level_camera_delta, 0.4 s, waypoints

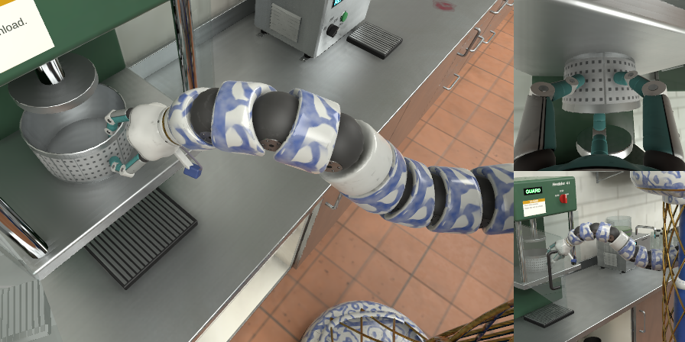R -212 502 412, -74 60 30, -61 -43 -66, 33, tips 0 -34 147, 32 14 147, -5 3 141. Camera 1729, 4 81 58, 100 -5 0

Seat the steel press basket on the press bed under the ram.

R502500499500500501502t500497500i502501500m498501500
